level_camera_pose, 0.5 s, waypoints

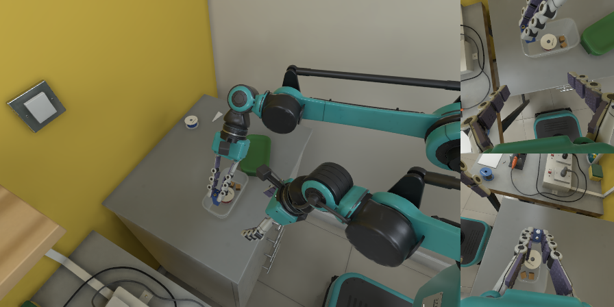R -65 601 354, -31 78 -55, -87 0 49, 16. L 38 604 291, -42 87 24, 49 0 87, 116. Camera 720, -4 78 63, 100 5 0
R484650339469578445413500549016 L509651323458587524549500587116

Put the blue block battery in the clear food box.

R483665339469578445413500549007
